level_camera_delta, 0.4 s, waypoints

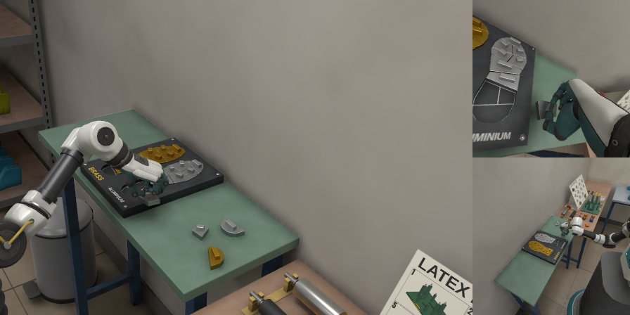R -172 763 1091, 6 100 2, 96 -7 26, 7, tips 18 30 107, 18 60 109, 7 44 65, -10 41 58, -21 40 53. Base. Camera 829, 3 50 86, 100 -7 0

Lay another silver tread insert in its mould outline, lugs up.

R485498540500439501493t500507496i501490495m500501498r499501499l500501499 B500500500
